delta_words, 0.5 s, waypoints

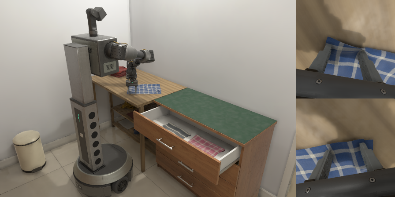R -168 873 2079, 0 100 0, -100 0 -3, 56. L -183 872 2284, 0 100 0, 100 0 3, 56. Base. Camera 1670, -1 41 91, 100 2 0

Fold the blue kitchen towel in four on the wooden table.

R down 6 L down 4
